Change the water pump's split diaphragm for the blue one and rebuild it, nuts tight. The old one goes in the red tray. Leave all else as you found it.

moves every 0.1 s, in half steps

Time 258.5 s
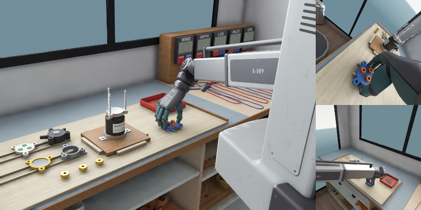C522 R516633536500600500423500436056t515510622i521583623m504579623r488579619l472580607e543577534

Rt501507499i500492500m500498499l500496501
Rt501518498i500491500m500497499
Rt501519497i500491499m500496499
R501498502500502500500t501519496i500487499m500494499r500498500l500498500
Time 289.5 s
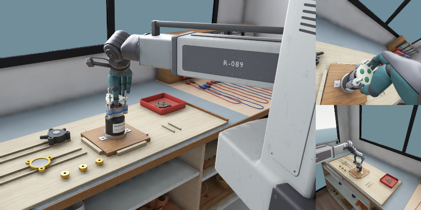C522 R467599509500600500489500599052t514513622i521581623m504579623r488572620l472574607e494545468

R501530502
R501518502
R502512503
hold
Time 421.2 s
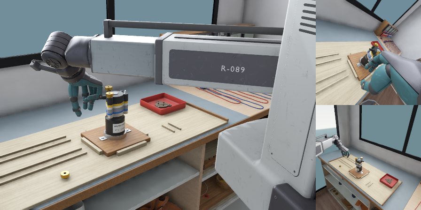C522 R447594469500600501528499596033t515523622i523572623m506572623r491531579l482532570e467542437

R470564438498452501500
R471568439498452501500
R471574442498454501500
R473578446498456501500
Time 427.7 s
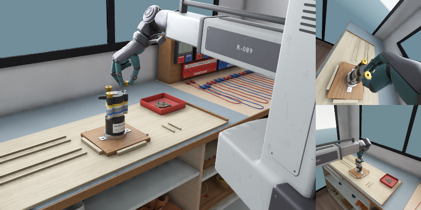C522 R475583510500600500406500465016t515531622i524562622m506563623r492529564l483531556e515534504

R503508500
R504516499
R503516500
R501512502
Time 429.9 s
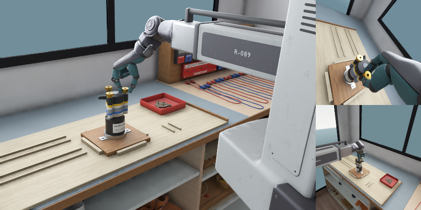C522 R475590510501600499405501530016t515531622i523561622m507563623r492529564l483531556e518539490

R500504503503620500500
R500504503503618500500
R500502503503614500500
R500502503503616500500
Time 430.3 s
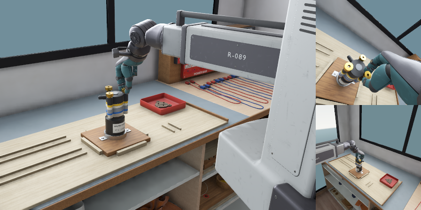C522 R474590510500600499459501591016t514531622i523561622m507564623r492529564l483531556e510539473

R498502504503620500500
R499500506504624499500
R501500504503624498500
R501500504502624499500t503514495
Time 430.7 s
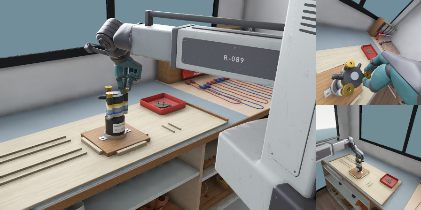C522 R474590511499600500545501589016t514532622i523561622m507564623r492529564l483531556e489539470

R501500504500624500500
R502500503500624500500
R501500502499622498500
R500500503499588498500
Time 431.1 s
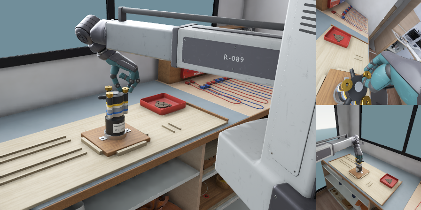C522 R475590511499600500597501524016t515532621i523562622m507564623r492529564l483531556e471539485

R500500503499540498500
R501500502499510498500t503512496m499488495
hold
Rt502511497m499489496
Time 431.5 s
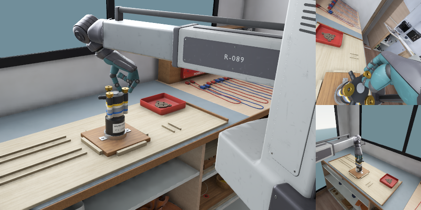C522 R475590511500600500599500515016t516532621i523562622m507564623r492529564l483531556e468539489

R500500503500496500500t500505499i500498500m500495499r500500499
R500500503500490500500t499500500i500501500m500501500r500500501l499500500
R500500503498458501500t499499500r499500500l499500500
R500500503498414501500m500501500r500500499l501500500
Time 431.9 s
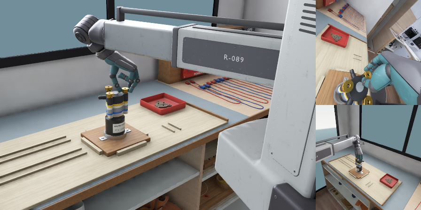C522 R474590511500600500593501536019t515531622i524564623m507566624r492529564l482531556e469539486

R500500500500386500500t500499500i500501500r500500499l501500500
R502500499500378500500t500498500i500502500m500501500
R502500499500376500500t500497499i500503500m500502499
R502500499500376500500i500501500
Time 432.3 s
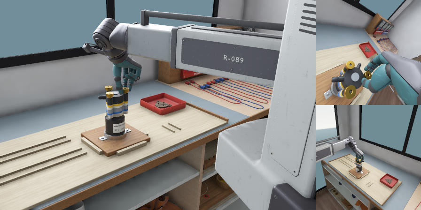C522 R474590511500600499532501595023t515528621i524566623m507568623r492529564l483531556e486539471

R503500500500378500500t500498500i500502500r500501506l500499505
R503500500501376502500i500502500l500500509
R504500499500378503500t500499501l500501510
R504498499500384503500r499500503l500501507
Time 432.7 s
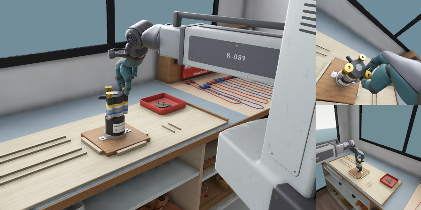C522 R474590510501600499447501585027t515527622i524568623m507569623r492530571l482531564e508539472

R504498502500386503500i500501500r499501503l500501504
R504498505500384503500r499501503
R504500505497382502500r500501503l500501502
R504500502497380502500r500501504l500501504
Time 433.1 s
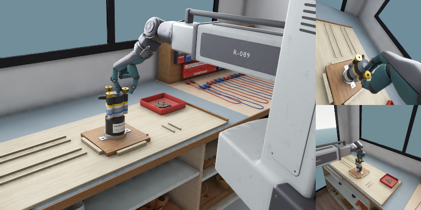C522 R475590510501600501402501517027t515526622i523569623m507569623r492531575l482532568e518539487

R504500502497378502500
R502498503496376501500
R504498505497376500500r500500501
R504498505497376500500
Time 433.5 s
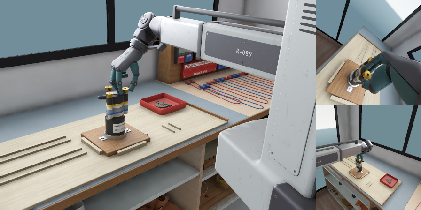C522 R475590511500600502424501435027t515526622i524569623m506569623r492531578l482532570e511539509

R504498505496376498500
R502496506496376498500
R501498504496400498500
R500498503496446498500
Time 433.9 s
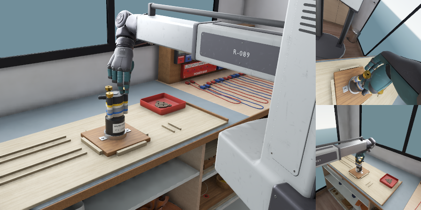C522 R475590511499600501492501400027t515526622i524569623m507569623r492531578l482532571e491539520

R501498502499484498500
R503498500
hold
hold
Rt500502500i500501500m500499500
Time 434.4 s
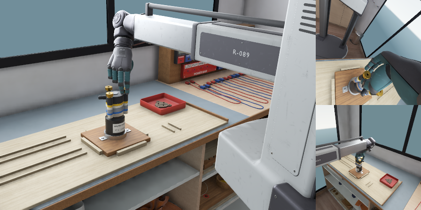C522 R475590511500600501494501400027t515526622i524569623m507569623r492531578l482532571e489539520

R503500500499502498500t500505500i500497500m500495500
Rt500505500
R502498503500504500500t500505500m500495500
R502498503500506500500t500500499i500497500m499500500
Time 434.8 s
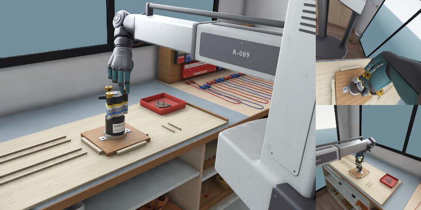C522 R475590511500600500492500400020t515530622i524566623m507566624r492531578l482532571e490539520

R501500502498508501500t500499500
R501500502498510501500i500497500m500500499
R501500502500520500500i500499500m500499499
R503500500503558500500t500506499m500497499r500500499l500500499
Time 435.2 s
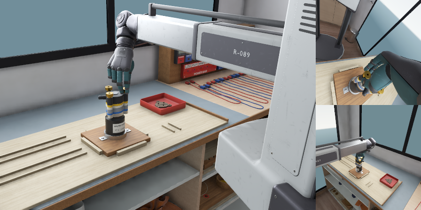C522 R475590511500600500479500402021t515529622i524564623m506566623r492531578l482532570e492539520

R502502499503596500500t501508498i499499500m500496499r500499496l501499496
R502500499501616502500i499498499m500496499
R502500499500620503500t502508497i499497499m500495499r500499496l502499496
R499500498501622502500t501509497i500497499m500494498r500499496l502500496
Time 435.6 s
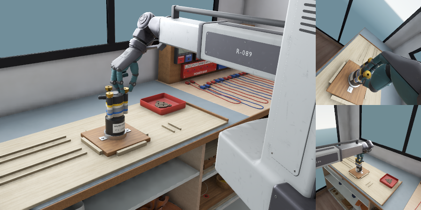C522 R475590511501600500413501450018t515531622i523563622m506564623r492530574l483531566e510539511

R499500498501622502500t502511496i500496499m500494498r500499496l502500496
R500498500504622502500t502513496m500494498r500499496l501499496
R500498500504622502500t502515495i499496499m500493497r500499496l500499496
R498498501504618502500t502514495r500499496l500499496
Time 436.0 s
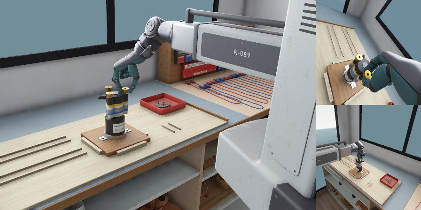C522 R475590510501600499406501535017t515532622i523563622m507564622r492529570l483530561e518539489

R498498501503616500500t502514495m499492497r500499496
R497498502503616500500r500499496l501500498
R497498502504616502500
R498496504504618499500r500500497l500501499
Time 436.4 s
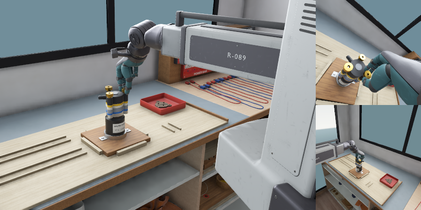C522 R475590510499600498463501593016t515532621i523563622m506564622r492528567l484530558e510539472

R498496504504620499500
R499496506504622499500
R499496506502622499500r500501497
R499496506502620499500
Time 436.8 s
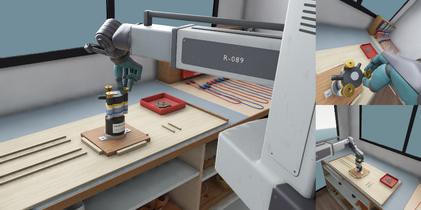C522 R474590511499600499548501588016t514532621i523563622m506564623r492529565l483531557e489539470

R501496504500622497500
R501496504500622497500
R501496504499618498500
R502494503499582498500
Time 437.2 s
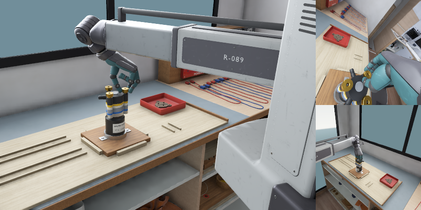C522 R475590511499600500597501523016t515532621i523563622m506565623r492529564l483531556e470539485

R502494503499536498500
R501496502499508498500m500490496
Rt502508498i500498500m500492497
hold
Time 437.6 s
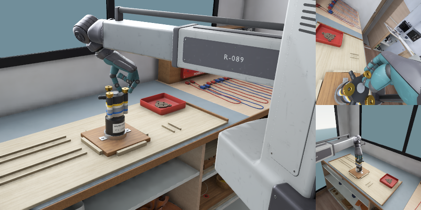C522 R475590511500600500599500515017t515532622i523563622m506565623r492529564l483531556e468539489

Rt501508498
R501496502500498500500t500505498i500498499m500495498r500500499
R502496503500494500500t500501500i500499500m500499500r500500499
R501498502500474500500t500500499i500501500m500501500r499500500l499500500
R501498502498430501500t500500499r499500500l500500499
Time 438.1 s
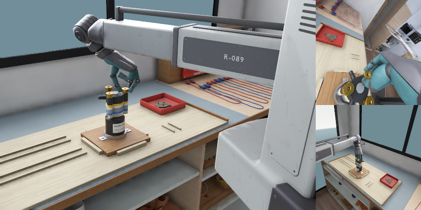C522 R475590511500600500597500523018t515531622i524563623m506565623r492529564l483531556e469539487

R500500500500394500500t500499500i500502500m500501500r500500499l501500500
R502500499500380500500i500502500m500501500r501500500l501500500
R502500499500378500500t499498500i500503500m500503500
R502500499500378500500i500501500
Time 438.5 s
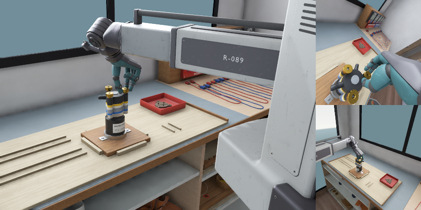C522 R474590511500600499550501587022t515529622i523566623m506567623r493529564l483531556e485539472

R502500499500378500500m500501500
R503502500500376500500i500499500
R503502500500378503500t500499500i500501500r499500503l500500505
R503500500500382503500r499501507
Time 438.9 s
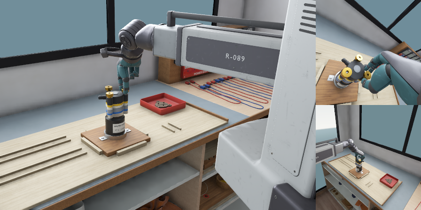C522 R474590510501600499464501593024t515528622i523566623m506569623r493529565l483531557e506539471

R504500502500386503500i500502500r499501505l499501507
R504500502498384501500t500499500r500500506l500500507
R504500502497384502500r500500505l500501508
R502498503497380502500r499502507l500501507
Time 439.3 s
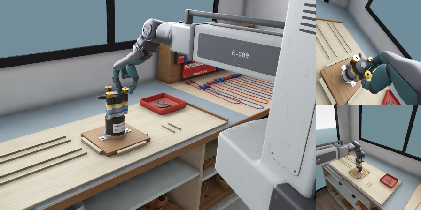C522 R475590510502600500407501536026t515527622i523568623m506568623r492529573l482531566e517539485

R502500503497378502500i501501501m501500500r499501503l500501502
R502500503497376502500r499501502l500501502
R505500504496378501500l500500502
R504498505494378499500r500501501l500500502
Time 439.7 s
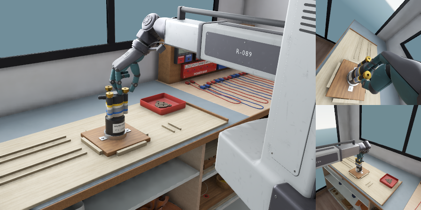C522 R475590510500600502413501450026t515527622i524569624m507568623r491531577l482532569e512539507

R504498505496378498500m500501500
R501498504496378498500
R501498504496386498500
R501498504496426498500
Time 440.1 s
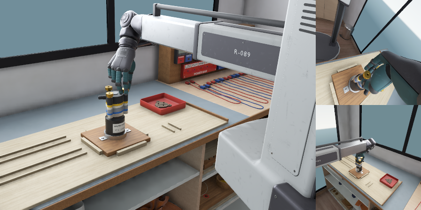C522 R475590511499600501482501402027t515527622i524569624m507569623r491532578l482532570e493539520

R501500502
hold
hold
Rt500501501i500494500m500498500
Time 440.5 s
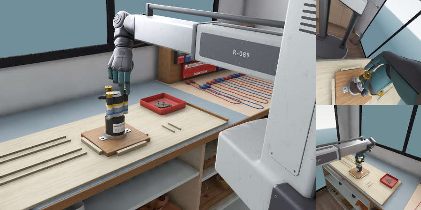C522 R475590511500600500494500400027t515527622i524569624m507569623r491532578l482532570e490539520

R501498502t500504500i500493499m500494500
R503498500500502500500
R503498500500504500500t500505500m500494500
R502500503500506500500t500504500i499501500m500500499
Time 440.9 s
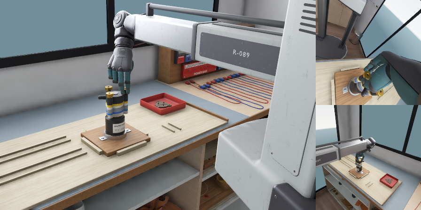C522 R475590511500600500492500400019t515530622i524562623m507565624r491532578l482532570e490539520

R502500503500508500500t501503499i499500500m500497498
R502500503500510500500t501508497i499496499m499493497r500499496l501500498
R501500502500520500500t502513495i499492498m499489496l502499496
R503500500500558500500r500499496
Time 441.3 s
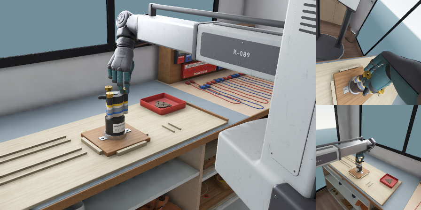C522 R475590511500600500479500402016t515532621i524562623m506565623r491531575l482531567e492539520

R502500499501598502500r500499496l502500496
R502500499501616502500m500491497r500499496l502500496
R500500500501620502500r500499496l501499496
R500500500501622502500r500499496l501499496
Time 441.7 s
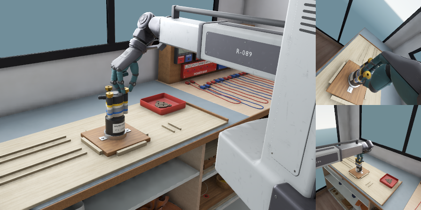C522 R475590510501600500413500450016t515531621i524562622m506564623r492530572l484531562e510539511

R500502500501622502500
R500502500503622500500t501513495r500499496l500500497
R498500501503620500500
R498500501503618500500r500499496l500500498
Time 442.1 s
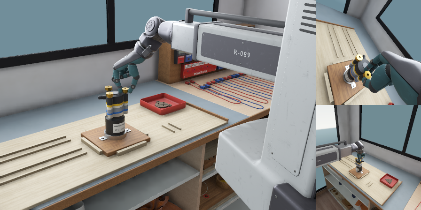C522 R475590510501600499406501535016t514531621i524561622m506564623r492529568l483530559e518539489

R500500503504618502500r500500496l500501498
R500500503506616501500
R500500503504616499500
R498498504503618500500r500500497
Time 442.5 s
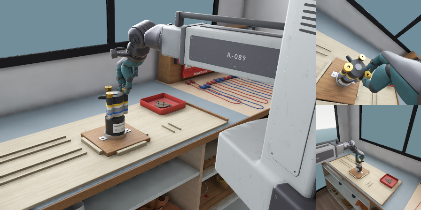C522 R475590510500600499463501593016t514531621i524561622m506564623r492529565l483531556e509539472

R499498506503618500500
R501498504502622499500
R501496504502622499500
R501496504503622498500
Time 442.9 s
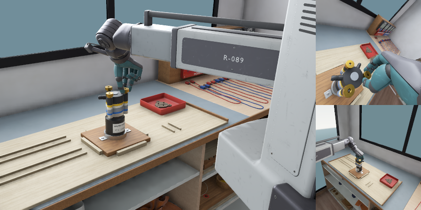C522 R475590511498600500548501588016t514531621i524561622m506564623r492529564l483531556e489539471

R501498504500620497500
R501498504499622498500
R502496503499620498500
R502496503499582498500
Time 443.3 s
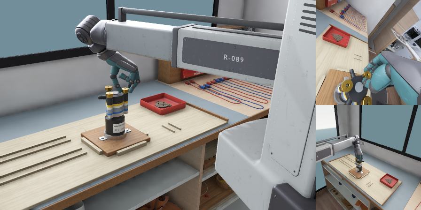C522 R475590511499600501597501522016t513531621i524561622m506564623r492529564l483531556e471539485

R500496503498534497500
R501496502t504514496
hold
Rt504511497i499495499m500492497
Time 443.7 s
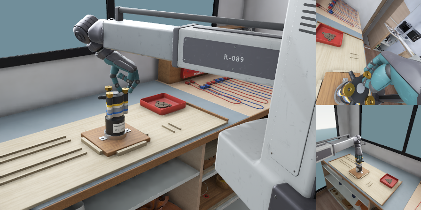C522 R475590511500600500599500516016t514531621i524561622m506564623r492529564l483531556e468539489

R501496502500496500500t501505499i499498500m500497499r500500499
R501498502500490500500t499500500i500499500m500501500r500499500
R500498503500454500500t499499500i500500499r499500500
R500498503500410500500i500501500m500501500r500500499
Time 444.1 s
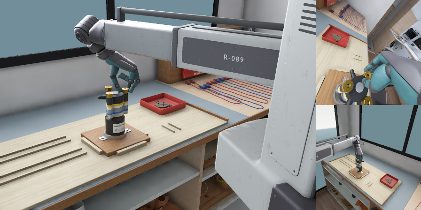C522 R475590512500600500593500538019t514530622i524562622m506566624r492528564l483531556e470539486

R500498500500384500500t500499499r500501500
R500500497500376500500t500498499i500503500m500502500
R502500499500376500500t499498499
R502500499500376500500r500500499
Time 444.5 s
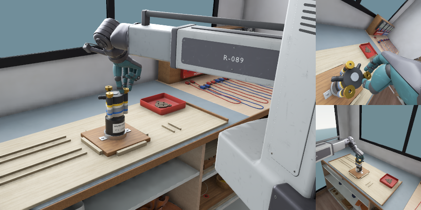C522 R474590511501600499529501596023t513528621i524564622m506568623r492529565l483531556e487539471

R502502499500376500500t500499500i500502500m500502499r500500504l500501504
R503502498498378501500t501499501i500503501r500501507l500500508
R504500499500380503500l500500506
R504500502500384503500i500502500r499501506l500500508
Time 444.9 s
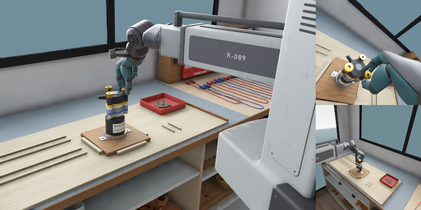C522 R475590510501600500445501584027t514526622i524567623m506569623r492530572l483531563e508539472

R504500502500386503500t501500501i500501500r499501506
R504500502497384502500t501500500m500499500r499501503l500501506
R504500502497382502500t501500500i500501500r500501503
R501498502497380502500
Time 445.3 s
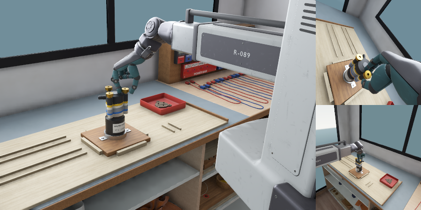C522 R475590510501600500401501515026t515526622i524567623m506569623r491531577l482532569e518539488

R502498503497378502500
R504498505497376502500l500500501
R504500505497376500500
R504500505497378500500
